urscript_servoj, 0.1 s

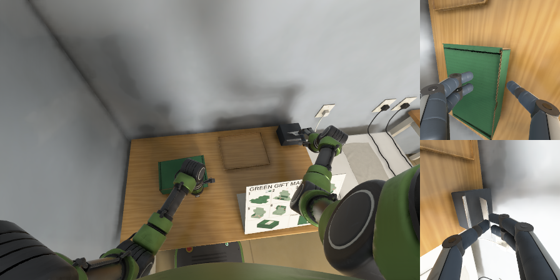R joints 41 19 65 9 -74 -43, 592 -544 165, 80 1 -60, 60 1 80, 0, tips 0 -7 144, 12 5 146, -12 7 146. L joints -33 -3 89 8 -97 36, 415 30 104, 44 2 -90, -90 -4 -44, 58, tips 0 38 145, 12 -37 146, -12 -37 147. Torso joints 833. Base. Camera 101 -9 1023, 51 -5 -86, -10 -99 0
servoj([0.7115, 0.3321, 1.1296, 0.1511, -1.2918, -0.7537]) # right
rq_move(255) # right
set_thumb([0.000, -0.007, 0.144]) # right
set_index([0.012, 0.005, 0.146]) # right
set_middle([-0.012, 0.007, 0.146]) # right
servoj([-0.5710, -0.0575, 1.5562, 0.1405, -1.6975, 0.6217]) # left
rq_move(137) # left
set_thumb([0.000, 0.038, 0.145]) # left
set_index([0.012, -0.037, 0.146]) # left
set_middle([-0.012, -0.037, 0.147]) # left
set_torso([0.833])
set_base([0.000, 0.000, 0.0000])

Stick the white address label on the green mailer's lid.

servoj([0.7103, 0.2772, 1.2725, 0.1857, -1.3422, -0.7474]) # right
set_thumb([0.000, -0.002, 0.143]) # right
set_index([0.012, 0.000, 0.144]) # right
set_middle([-0.012, 0.003, 0.144]) # right
servoj([-0.5713, -0.0585, 1.5576, 0.1405, -1.6977, 0.6220]) # left
set_thumb([0.000, 0.039, 0.146]) # left
set_base([0.000, 0.000, 0.0003])
